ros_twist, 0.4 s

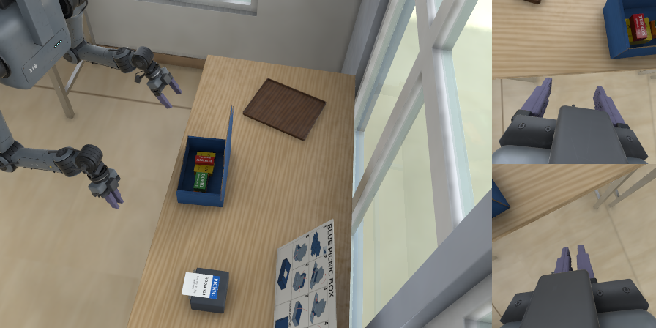R 457 -263 912, 36 -11 -93, -4 -99 10, 15. L 404 250 915, 54 2 -84, 1 -100 -1, 76. Base. Camera 1129 -856 2324, -19 54 -82, 92 39 4

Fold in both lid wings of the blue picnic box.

right_twist: {linear: {x: 0.000, y: 0.000, z: 0.000}, angular: {x: 0.00, y: 0.00, z: 0.00}}
right_gripper: {position: 0.015}
left_twist: {linear: {x: 0.000, y: 0.000, z: 0.000}, angular: {x: 0.00, y: 0.00, z: 0.00}}
left_gripper: {position: 0.076}
cmd_vel: {linear: {x: 0.040, y: -0.237}, angular: {z: 0.486}}
